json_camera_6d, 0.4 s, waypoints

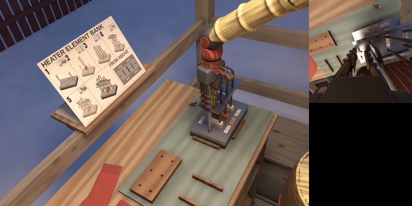R 209 1 1057, 11 74 66, 78 -48 41, 27. Camera 936, -12 -74 -66
{"arm": {"position": [0.209, 0.001, 1.057], "rotation": [-0.618, -0.467, 0.632, 0.778, -0.478, 0.408], "gripper": 0.027}}

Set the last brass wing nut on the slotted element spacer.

{"arm": {"position": [0.170, -0.029, 1.050], "rotation": [-0.689, -0.496, 0.529, 0.724, -0.506, 0.468], "gripper": 0.027}}
